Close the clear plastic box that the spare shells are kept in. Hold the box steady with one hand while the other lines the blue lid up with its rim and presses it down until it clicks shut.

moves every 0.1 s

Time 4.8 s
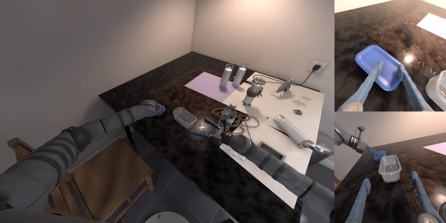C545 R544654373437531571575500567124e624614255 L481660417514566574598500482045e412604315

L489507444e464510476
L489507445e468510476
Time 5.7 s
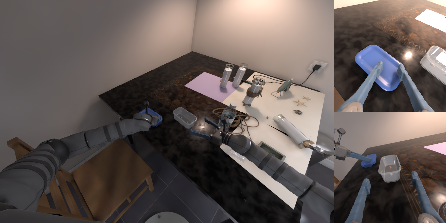C545 R544654373437531571575500566124e624614255 L477660395514566574598500482045e397608304

L498498497495496499540
L497495498490490497540
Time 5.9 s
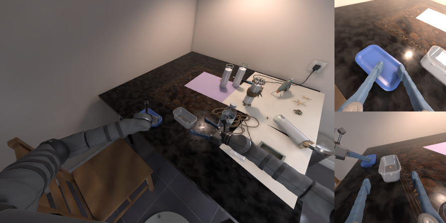C545 R544654373437531571575500566124e624614255 L476660394513568572599499484045e397608304

L497492500485484496540
L497490502483480495540
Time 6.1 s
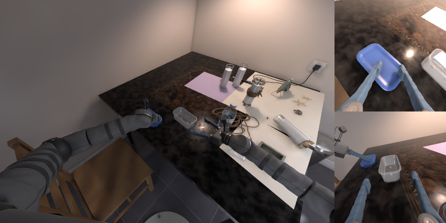C545 R544654373437531571575500566124e624614255 L476659394508573568600495493061e400608306

L496491502481479494540
L495491502481478494540e525490520
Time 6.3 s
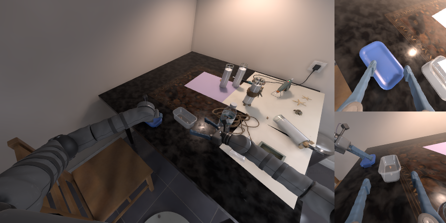C545 R544654373437531571575500566124e624614255 L475657395503580559599491507085e404607309

L495491502481479494500
L495492503481479495500
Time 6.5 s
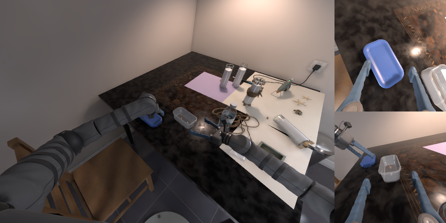C545 R544654373437531571575500566124e624614255 L474656395499587549597489521123e408605312

L494493503481479495500
L494493504481479494500
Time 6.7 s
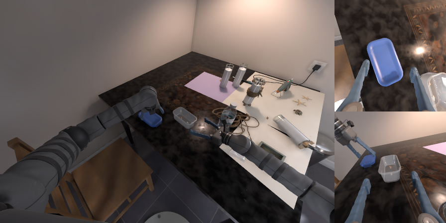C545 R544654373437531571575500566124e624614255 L473654396496592538593489535124e413603316

L494493504481479494500
L493493506482478494500
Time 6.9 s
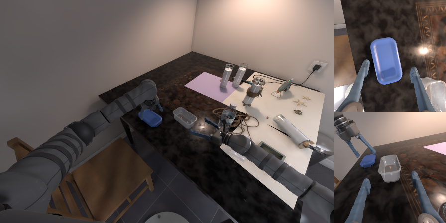C545 R544654373437531571575500566124e624614255 L472653396496596526587490549124e417600319

L493494506482479495500
L493495505484482495500
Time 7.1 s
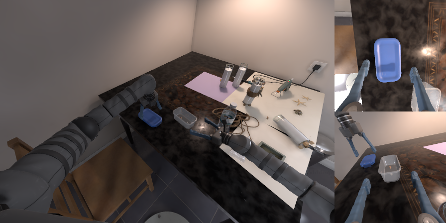C545 R544654373437531571575500566124e624614255 L470652398497599515579494561124e422596322

L495496504487486496500
L496497503491490497500
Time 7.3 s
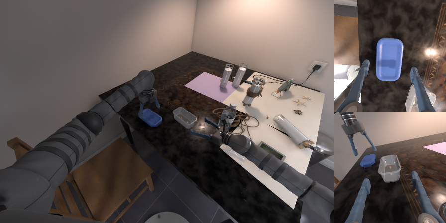C545 R544654373437531571575500566124e624614255 L469651398499600505572497569124e426593324

L497498502495493499500
hold
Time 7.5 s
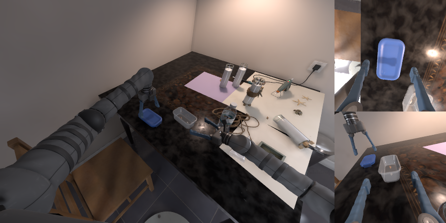C545 R544654373437531571575500566124e624614255 L469651399500600501569500573124e428591326

L499499501499499500500
hold
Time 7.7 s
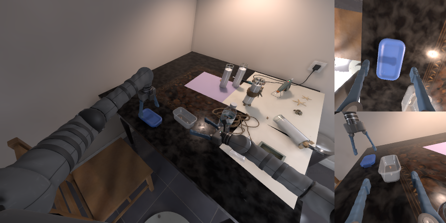C545 R544654373437531571575500566124e624614255 L469651399500600500568500573124e429591326

hold
hold
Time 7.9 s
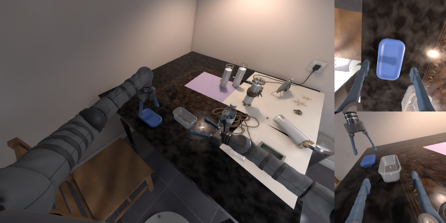C545 R544654373437531571575500566124e624614255 L469651399500600500568500573124e429591326

R494509507500500500490 L500510500500499500500
R488518514 L499520499
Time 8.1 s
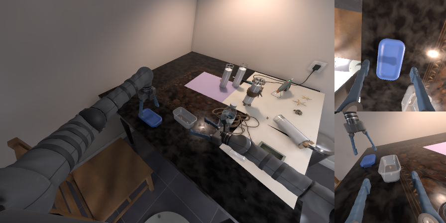C545 R544655374437531571575500566124e623615256 L469651399500600500568500573124e429591326

R480524522 L499529499500499500500
R477522527500501500500 L499531499
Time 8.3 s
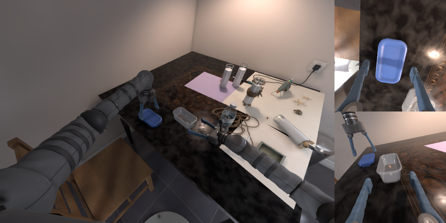C545 R541659378437531571575500567114e617619258 L468656399500600499567500574124e430593325

R477516527 L500529500
R481511523500501500486 L499524500500499500490
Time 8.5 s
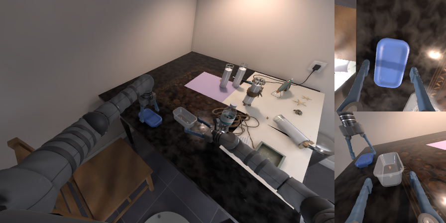C545 R536663383437531571575500566114e611622263 L468662399500600499567500574124e431595324

R487506515 L499515500
R493503509 L500508500
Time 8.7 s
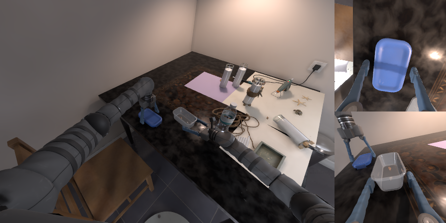C545 R533664386437530571575500566100e607623266 L468665399500600499567501575124e432595324

hold
hold
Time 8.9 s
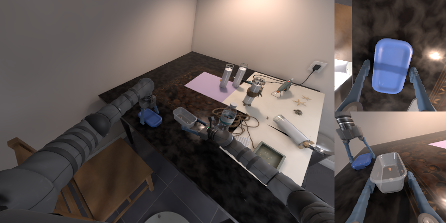C545 R532664387437531571575500566100e607623266 L468666399500600500567500575115e432596324

hold
R500500500500500499460 L501500500500500500460
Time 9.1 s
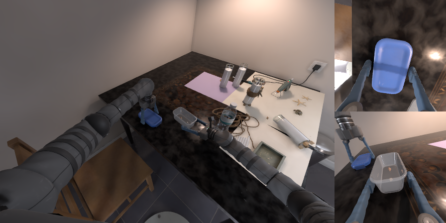C545 R533664387437531571575500566100e607623266 L468666399500600500567500575114e432596324

R500500500500500500460 L500500500500500500460
R500499500500500500460 L500500500500500500460
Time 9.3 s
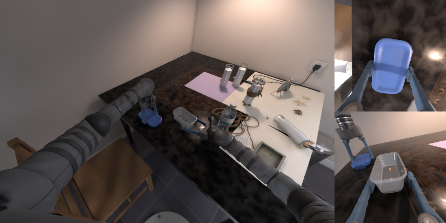C545 R532664387437531571575500566100e607623267 L468666399500600500567500575097e432596324

R500500500 L500500500500500500490
R500500500500500500460 L500500500500500500490
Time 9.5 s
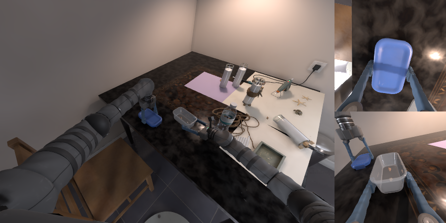C545 R532664387437531571575500566091e607623267 L468666399500600500567500575097e432596324

R500500500500500500460 L500500500500500500490
R500500500500500500490
R500500500500500500490
R500500500500500500490
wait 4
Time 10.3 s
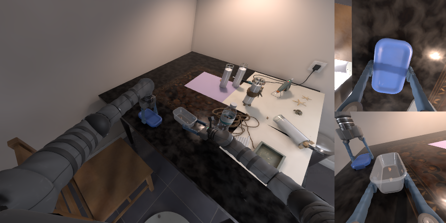C545 R532664387437531571575500566077e607623267 L468666399500600500567500575097e432596324

R497500496 L501490500
R494500490 L502478499
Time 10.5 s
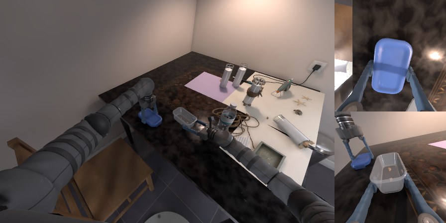C545 R532664386437531571575500566077e607623266 L468664399500600500567500575097e432596324

R490500482 L506461498501501500500
R487500478 L512450497501502501500
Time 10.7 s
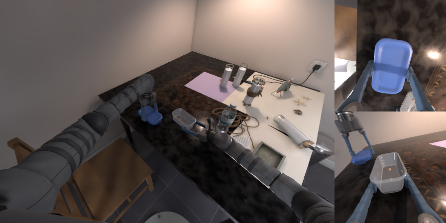C545 R530664383437531572575500566077e609622266 L469657398500600501567499574097e430595324

R487500479500499500500e510496494 L525449493501503502500
R489500483 L538456489501503502500
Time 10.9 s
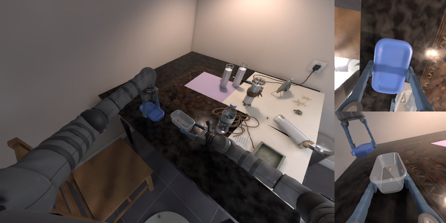C545 R528664379437531571575500566077e611621265 L474648397499600502569499573097e430592326

R494500490 L549470485502503503500
R497500495 L555483484502503503500
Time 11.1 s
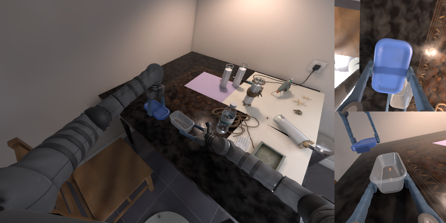C545 R527664377437531571575500566077e612621263 L484643394497600503570500572097e433590327

L559494483502504502500
L560501482501504502500
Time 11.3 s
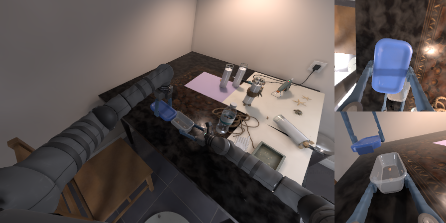C545 R527664377437531571575500566077e611621263 L494642391496600504572500570097e440589327

L560506481502503501500
L559509482502503501500
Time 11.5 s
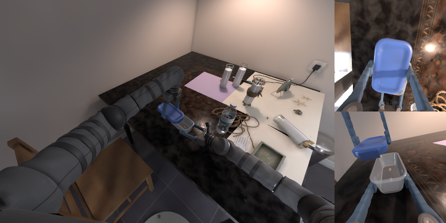C545 R527664377437531571575500566077e611622263 L505643388495600505573500569097e447589327

L551510485502503501500
L541510488502503501500
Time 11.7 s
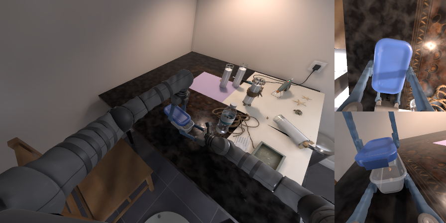C545 R527664377437531571575500566077e611622263 L514645385493600506574501567097e455589326

L529509492
L519507494
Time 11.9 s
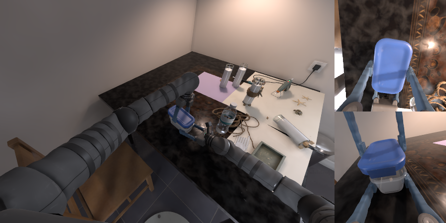C545 R527664377437531571575500566077e611622263 L520647384493599507575500566097e460589325

L510504497
hold
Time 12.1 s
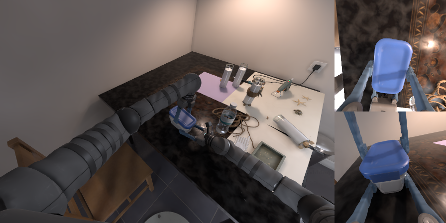C545 R527664377437531571575500566077e611622263 L521647383494599508575500566097e462589324

hold
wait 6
L500507500501500501500
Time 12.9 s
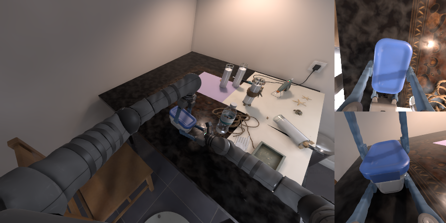C545 R527664377437531571575500566077e612621263 L521647383494600508575500566097e462589324

L501513500502500502500
L501515499
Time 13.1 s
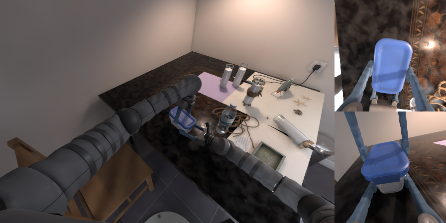C545 R527664377437531571575500566077e612621263 L521649383492599509575500566097e462590324

L501512500
L497507503
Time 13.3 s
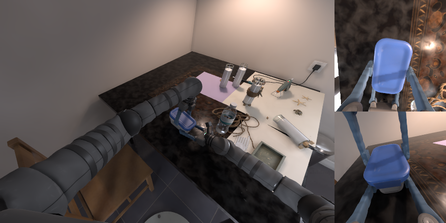C545 R527664377437531571575500566077e611621263 L521651383492599509575500566097e463591323

L496503505
L496503505498499498500
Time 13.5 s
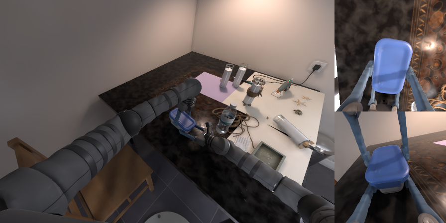C545 R527664377437531571575500566077e612621263 L521653384492599509575500566097e463591323

L498504502495500496500
L499506500493500494500
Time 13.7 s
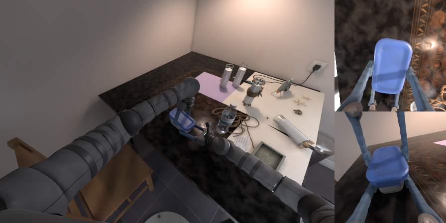C545 R527664377437531571575500566077e611622263 L520653384494600507575500567097e463590323

L500507500494500494500
L500508500496500496500
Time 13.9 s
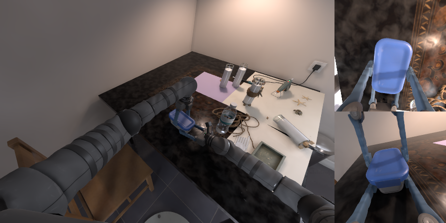C545 R527664377437531571575500566077e611622263 L520655384498600502575500567097e463590324

L500508500
L501506499
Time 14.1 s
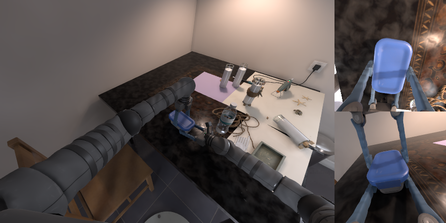C545 R527664377437531571575500566077e611622263 L520656384500600500575500567097e463590323

hold
hold
L500508499
